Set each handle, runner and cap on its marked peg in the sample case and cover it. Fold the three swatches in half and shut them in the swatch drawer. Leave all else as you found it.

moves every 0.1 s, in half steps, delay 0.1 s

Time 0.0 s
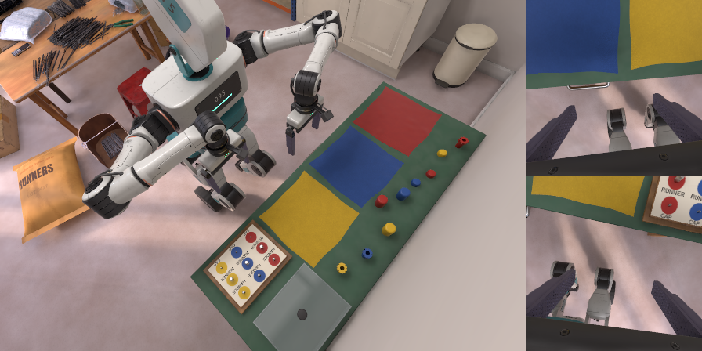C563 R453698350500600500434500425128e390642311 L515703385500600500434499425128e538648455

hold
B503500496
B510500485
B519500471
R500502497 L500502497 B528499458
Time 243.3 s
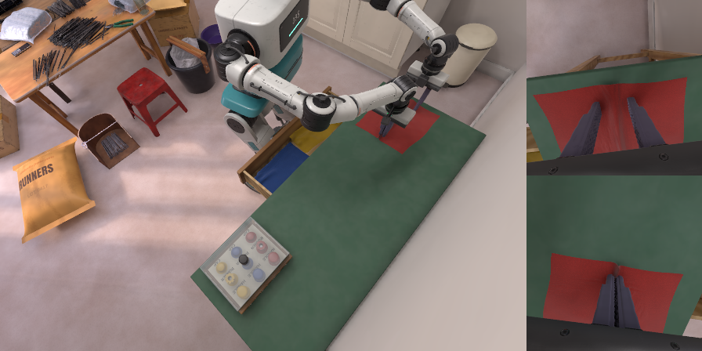C563 R595730404508599508428501569002e522649370 L627730436493599492573500432043e596656506

L498510501501500502497
hold
L498510501501500502497
hold
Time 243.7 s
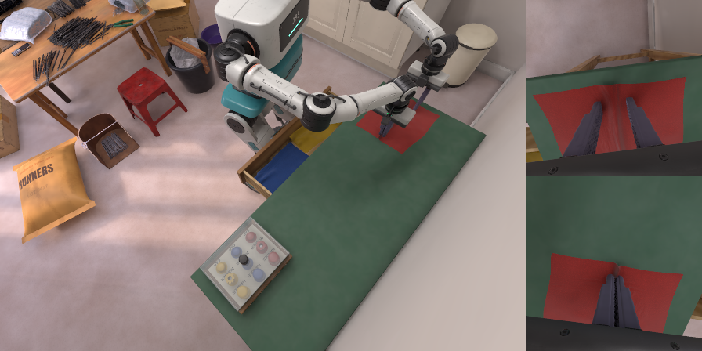C563 R595730404508599508428501569002e522649370 L627730436493599492573500432038e596656506

L496510502501500502497
hold
L498510501501500502497
L498512501
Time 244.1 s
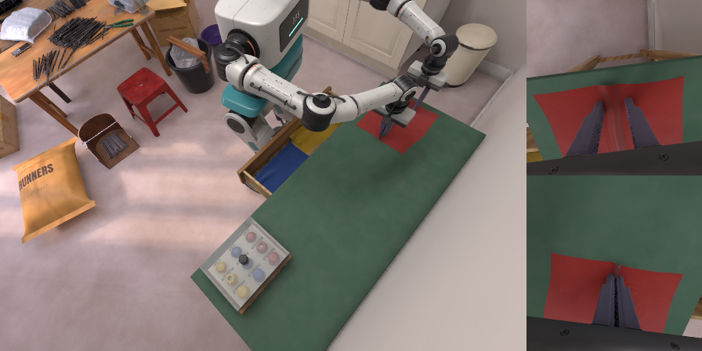C563 R595730404508599508428501569002e522649370 L627730436493599492573500432034e596656506

L498512501501500502497
hold
L497510504501500502497
hold
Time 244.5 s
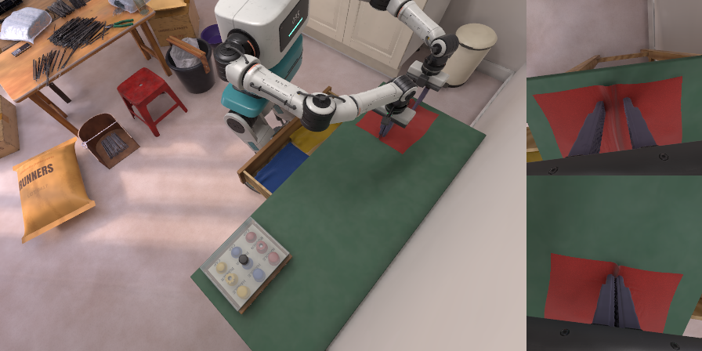C563 R595730404508599508428501569002e522649370 L627730436493599492573500432030e596656506

L498512501501500502497
hold
L498510501503500501497
hold
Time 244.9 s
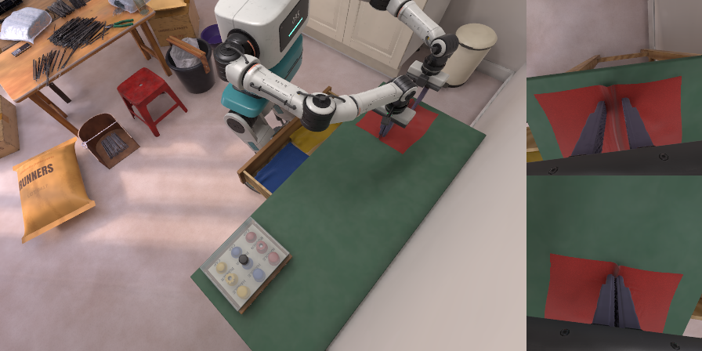C563 R595730404508599508428501569002e522649370 L627730436493599492573500432025e596656506

L498510501501502502497
hold
L497512504501500502497
hold
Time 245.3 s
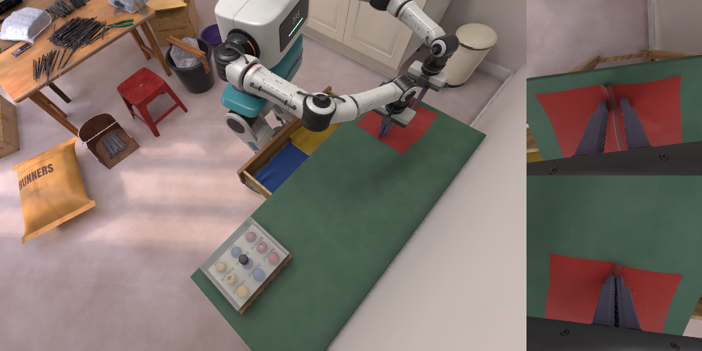C563 R595730404508599508428501569002e522649370 L627730436493599493573500431021e596656506

L497510504501500502497
hold
L498512501501500502497
hold
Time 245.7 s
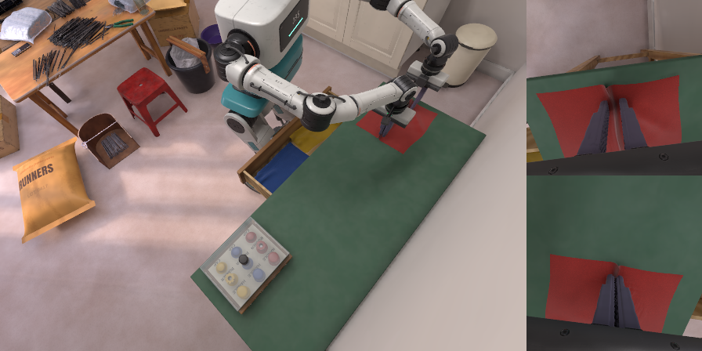C563 R595730404508599508428501569002e522649370 L627730436493599492573500431016e596656506

L498512501501500502497
hold
L498512501501500502497
hold
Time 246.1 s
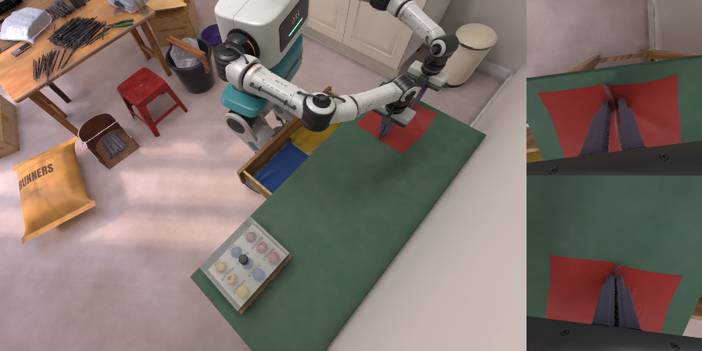C563 R595730404508599508428501569002e522649370 L627730436493599492573500431013e596656506

L499510503501500502497
hold
L498510501501500502497
hold
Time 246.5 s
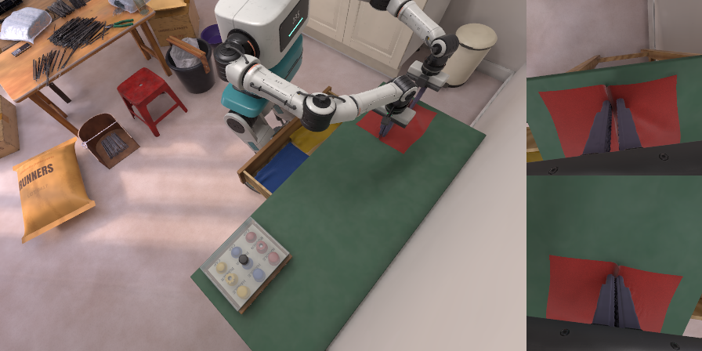C563 R595730404508599508428501569002e522649370 L627730436493599492573500432005e596656506

L498512501500500500497
hold
L498510501
hold
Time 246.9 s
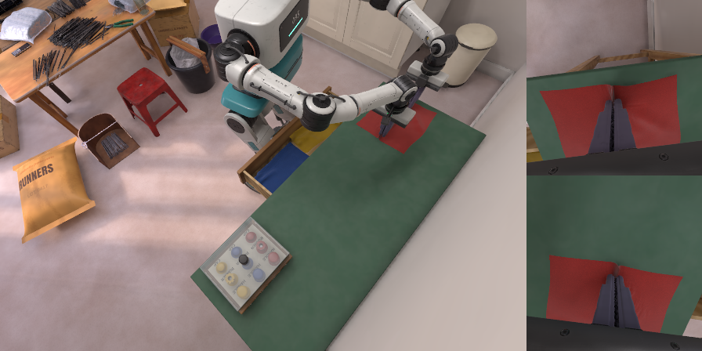C563 R595730404508599508428501569002e522649370 L627730436493599492573500432002e596656506

hold
L498510501501500502507
hold
hold
L498512501
hold
L498510501
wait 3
R499502498499500503497 L497502504501502502504
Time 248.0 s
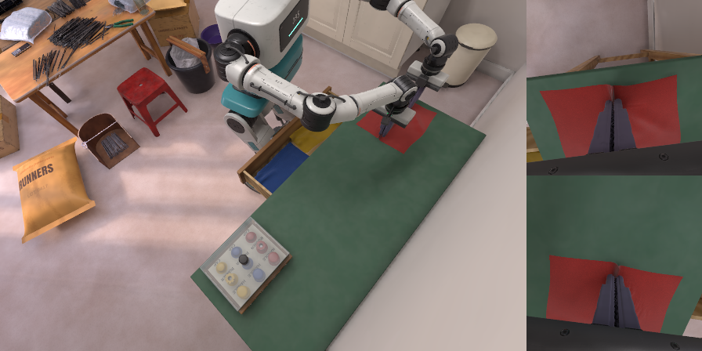C563 R595730404508599508428501569002e522649370 L627730436493599492573500432002e596656506

R501492497 L496494505
R501478497 L497478504
R500464500500500500504 L500462500
R500456500 L500456500
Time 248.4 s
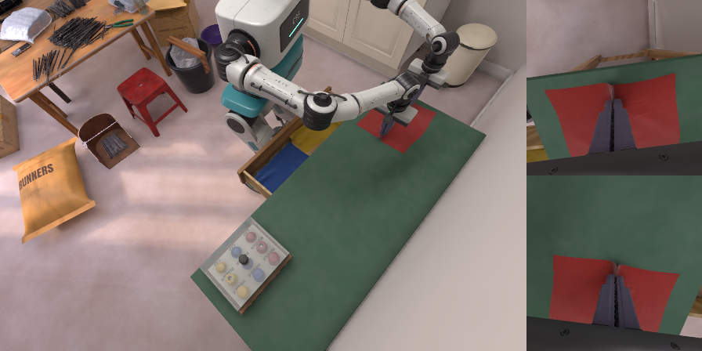C563 R595726404507599507428500569002e522647370 L627726437492599493572500431002e596654507

R500452500 L502454499
R500452500501500502500 L500452500
R501452497 L500450500
R500454500 L500452500501500502500
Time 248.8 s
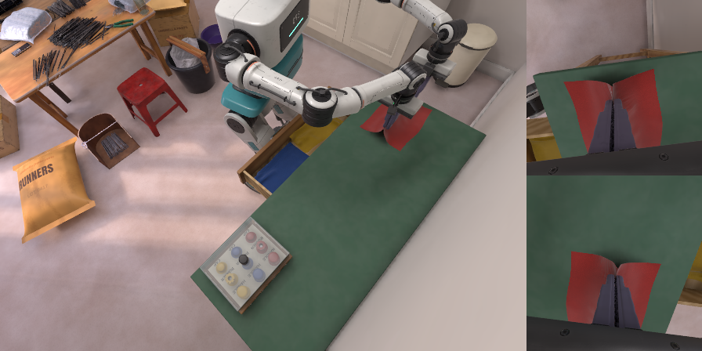C563 R595715404507599508428499569002e522642369 L627715437493599493572500431002e597649508

R500452500 L502452499
R500452500 L502454499
R500452500 L498454501
R493454499 L493454499
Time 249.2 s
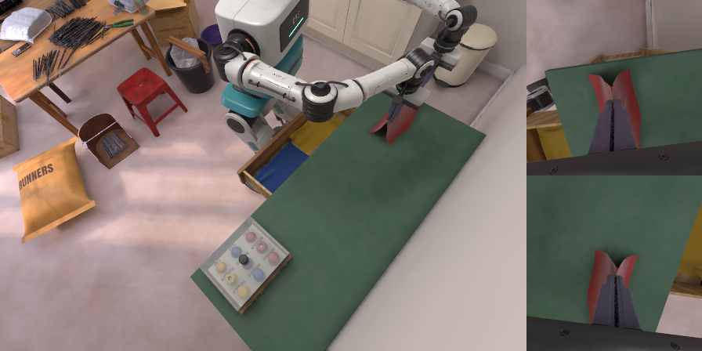C563 R595704404507599508428499569002e522636369 L627704437492599493572501431002e597644507

R487456501 L488456500
R475466500 L475464500
R463474500499500498500 L464474501499500498500
R456486499 L457486501
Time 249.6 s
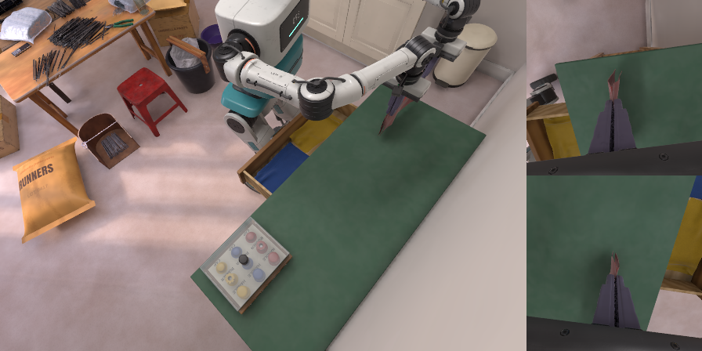C563 R590696404508599507428501569002e518632365 L622696437493599493572500431002e598641510

R453494501 L453494501497500499500
R453500501498500501500 L453500501
R453500501497500499500 L453500501497502499500
R450502500 L453500501
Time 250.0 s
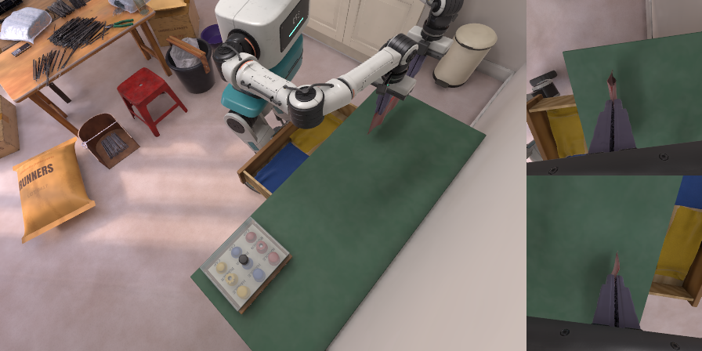C563 R581695404509599506428502569002e513631360 L612695437494599491572498431002e598642514

R450502500497500499500 L453502501
R452500499 L453502501499500498500
R453500501 L453500501
R453500501500502500500 L453500501499500498500
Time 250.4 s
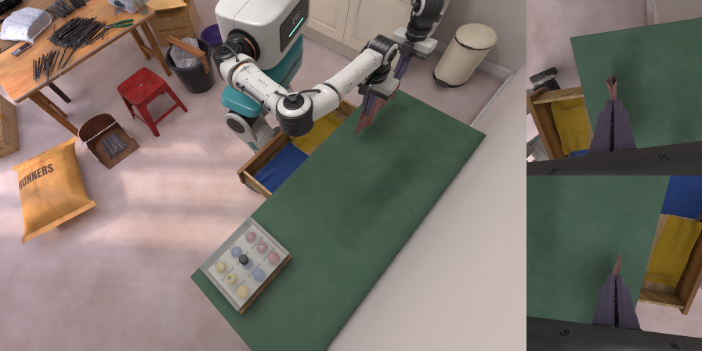C563 R569695404510599505428504569002e504631353 L600695437496599490572496430002e599643517

R452500499499502498500 L453500501
R450500500497500499500e467490482 L453500501497500499500
R451502502497500499500 L453500501
R451502502 L453500501
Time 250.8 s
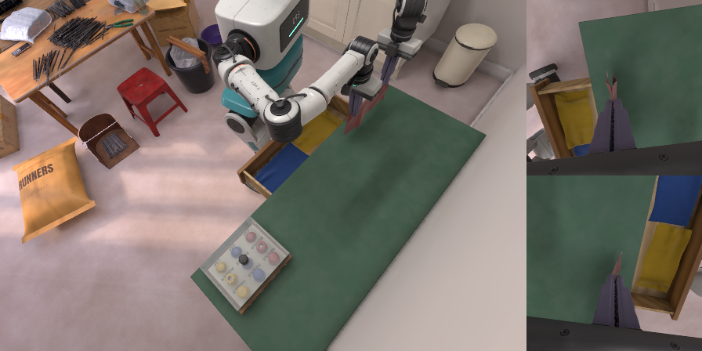C563 R558695404512599503428507569002e497629349 L589695437497599488572494431002e599643518

R452500499498500501500 L452500499499502498500
R452500499497500499500 L452500499
R450500500 L453500501499500498500
R452500499 L453500501497500499500
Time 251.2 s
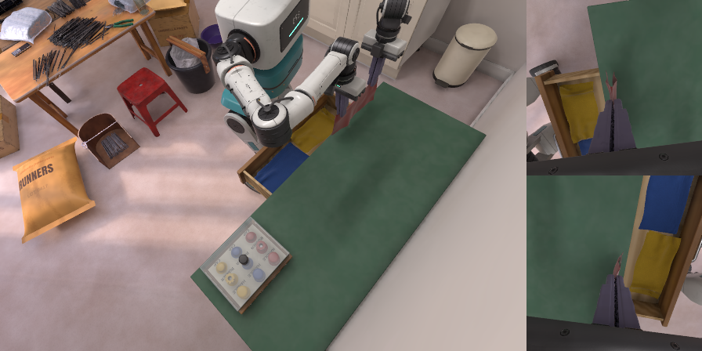C563 R547695405513599502429508570002e489629346 L579695437498599487571492430002e598643516

R452502499497500499500 L453502501
R453508501 L455508502499500498500
R457516501 L457518501
R468530499498500501500 L468530499499502498500
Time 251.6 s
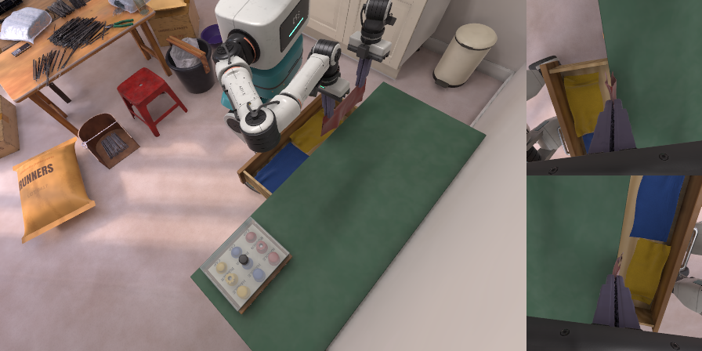C563 R537697405514599501429510569002e483630343 L568697437500599486571490430002e598644514

R481542499 L481540499
R493548499499500498500 L495546498
R499548498e499518498 L500548500
R501548497 L502548499497500499500
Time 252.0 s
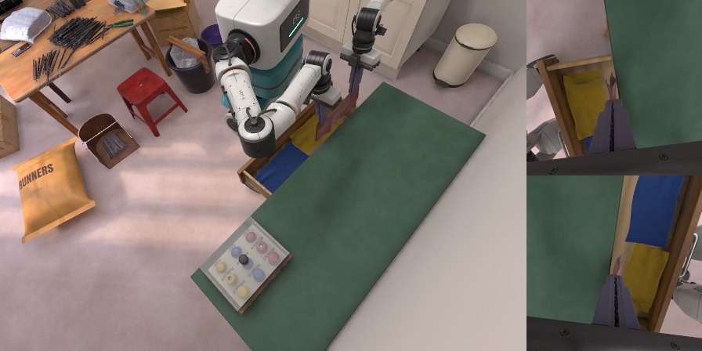C563 R534707404515599500429511569002e482635342 L566707437500599486571490430002e598649514

R502548499497500499500 L502548499
R502548499 L502548499499500498500
R502546499499500498500 L502546499
R501542497 L502542499499500498500
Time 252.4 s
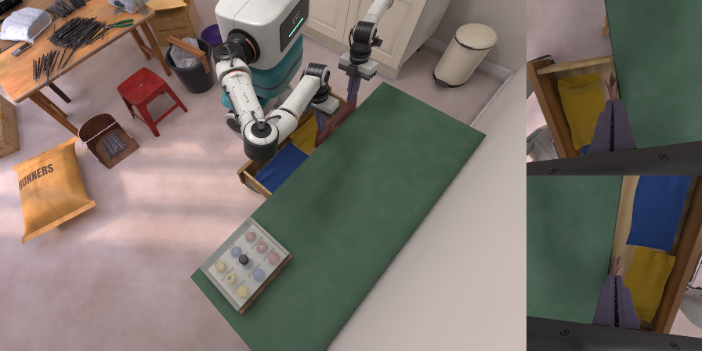C563 R535717404515599499429512569002e483639343 L566717437500599485570489430002e597654515

R501538497 L502538499
R502534499499500498500 L500536500
R499530498 L502530499
R499524498 L500524500497500499500
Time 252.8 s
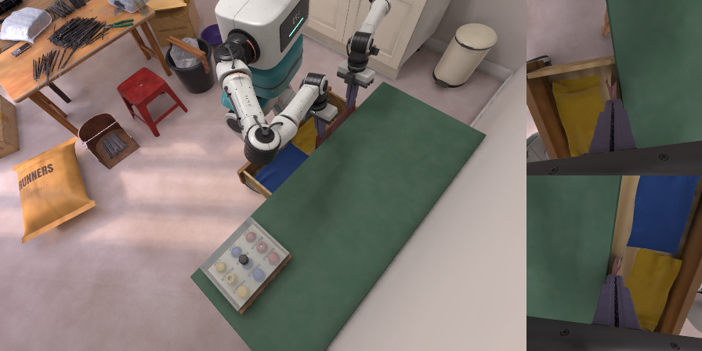C563 R535725404516599498429513569002e484644343 L566725436501599484570488430002e597658515

R502520499 L500520500
R500516500 L500514500
R500510500 L502510499
hold
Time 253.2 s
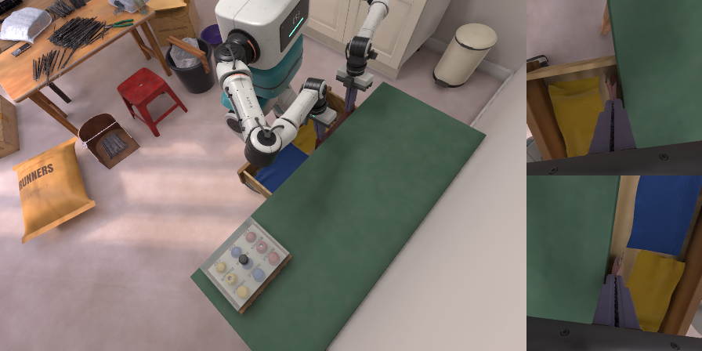C563 R535729404516599498429513569002e484647343 L567729436501599483570487430002e596661516

hold
R499500498
hold
hold
hold
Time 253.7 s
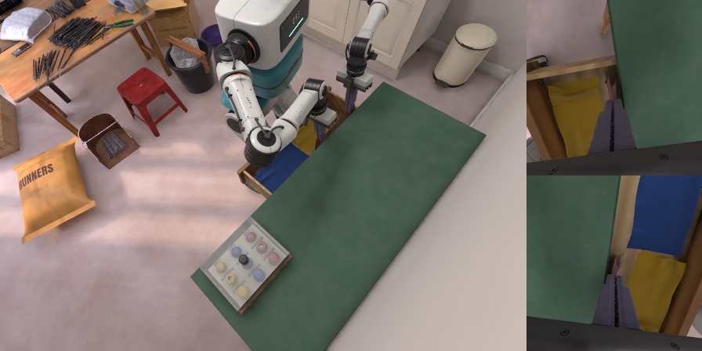C563 R535730404516599499429513569002e484647343 L567729436501599483570487430002e596661516

hold
R500500500
hold
R500504500 L500504500
R498508501498500501500 L500508500500498500500
R498512501 L498514501
R496516502e505502502 L496516502
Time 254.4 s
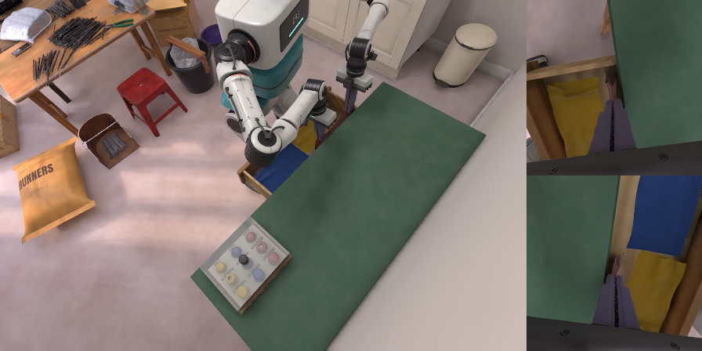C563 R535731404516599498429513569002e485648343 L567731436501599483571487431002e596662516

R492516507 L492514507
R487510514501500502500 L486512512503500501500
R484508516502500504500 L484510516504500503500
R484508516504500503500 L484508516502500504500
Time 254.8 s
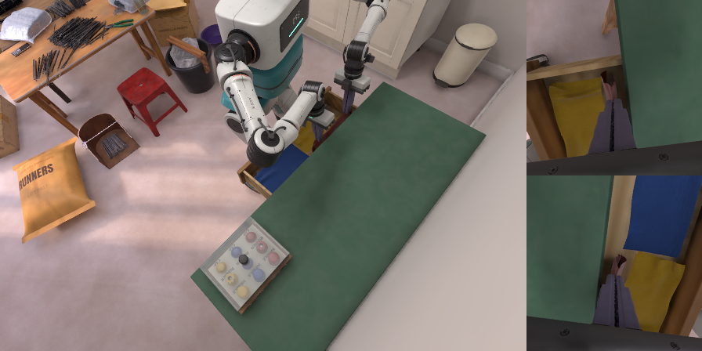C563 R533734406515599498429512569002e486649344 L564734438501599484571488431002e595663517

R484510516504500503500 L484510516502500504500
R485512515 L485512515
R487514514501500502500 L487514514503500501500e500500504
R486516512501500502500 L487516514504500503500
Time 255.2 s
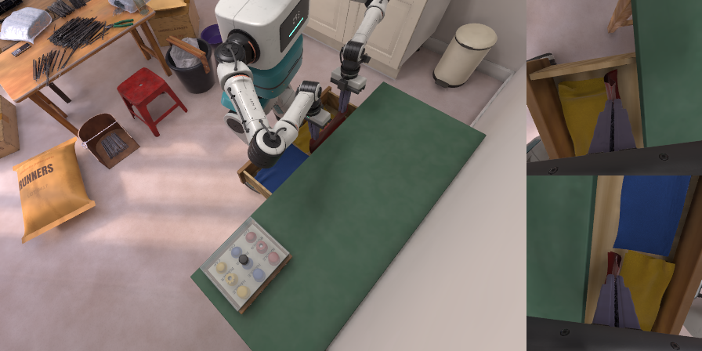C563 R529736409513599500429510570002e487652344 L561736442499599486571491431002e595664518

R486516512503500501500 L486516512
R486516512503500501500 L486516512501500502500
R486516512501500502500 L489516513501500502500
R487516514502500504500 L489516513
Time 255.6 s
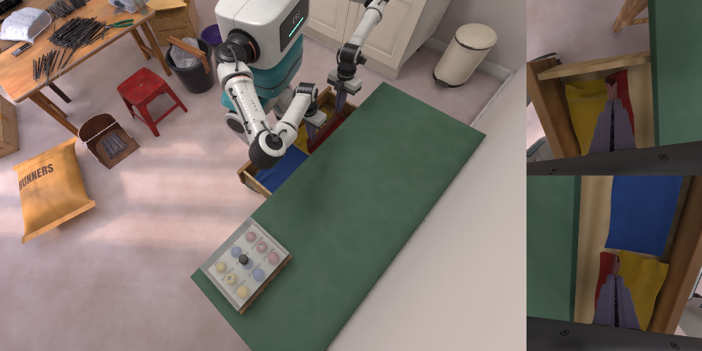C563 R526740412513599502429508570002e487655345 L558740444497599487571493430002e594666519

R488516511 L486516512501500502500
R488518511 L486516512
R486516512503500501500 L489516513503500501500
R486516512 L487516514504500503500
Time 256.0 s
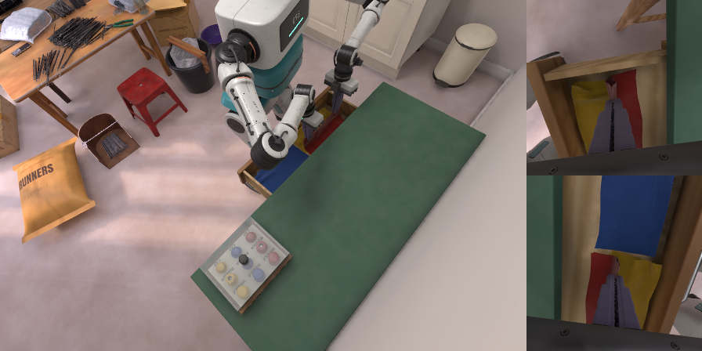C563 R523744415511599503429506570002e487658346 L555743447497599488571494430002e594668520

R486518512501500502500 L486516512
R488516511501500502500 L488516511501500502500
R488516511502500504500 L488516511501500502500
R488516511 L487516514
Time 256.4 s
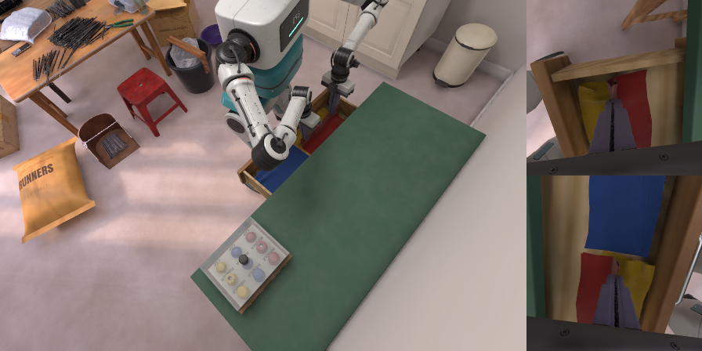C563 R521747417510599504429505570002e488660347 L553747450495599489572496430002e593670521

R488516511501500502500 L487518514503500501500
R486516512 L488516511
R486516512503500501500e503510505 L488516511501500502500
R487516514e505508504 L487516514502500504500
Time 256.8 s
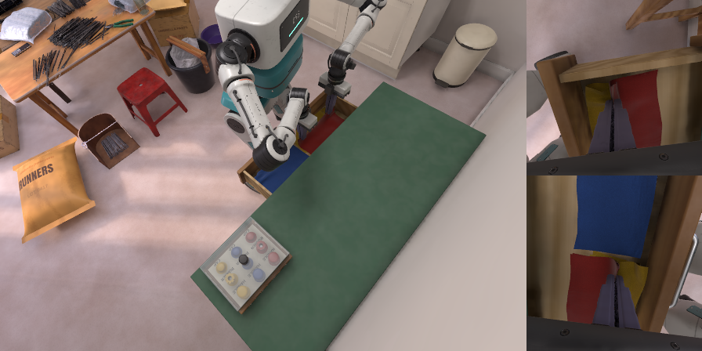C563 R518751420508600505429503570002e488664348 L549751452494599491572498430002e592673522

R489516513501500502500 L487516514
R486516512502500504500 L488516511501500502500
R490514510 L490514510501500502500
R491512509 L491512509
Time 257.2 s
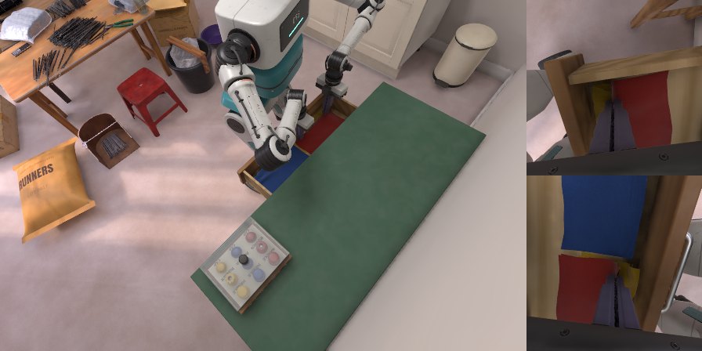C563 R515754423507600506428501570002e489666349 L547754455492599492572500430002e591674523

R492510507501500502500 L492510507503500501500
R495508503 L494508506
R496504502
hold
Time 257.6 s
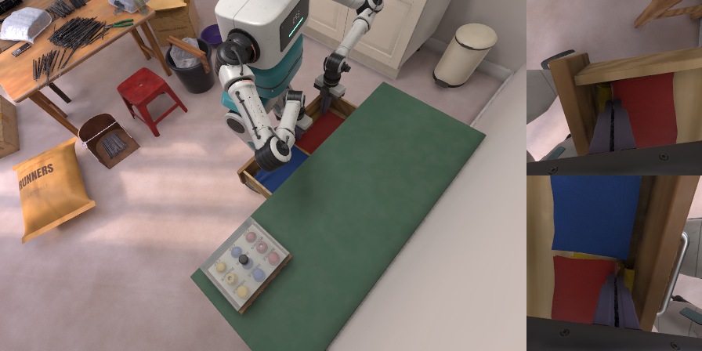C563 R514757424506600507428499570002e489668350 L545756457492599493572501430002e590676524

hold
hold
R503500496500500500513 L504500498500500500513
R504500495 L504498495
R506498494 L506498494
